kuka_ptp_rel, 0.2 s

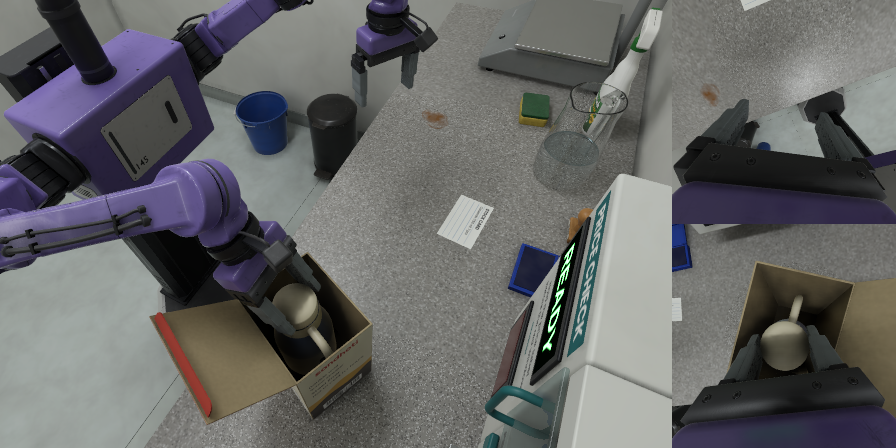R joints 130 39 63 83 77 86 14, 644 -230 197, 48 0 -88, 1 -100 0, 62. L joints 125 27 74 58 -12 -137 -131, 582 211 244, 0 0 -100, -55 -83 0, 94. Torso joints 686. Camera 838 -411 718, -32 51 -80, 88 47 -6

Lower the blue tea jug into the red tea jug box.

R: PTP_REL {A1 -0.03, A2 0.21, A3 -0.73, A4 0.65, A5 0.41, A6 -1.09, A7 0.81}
R: GRIP(52.3)
L: PTP_REL {A1 -0.04, A2 -0.10, A3 -0.01, A4 -0.14, A5 0.01, A6 -0.03, A7 -0.02}
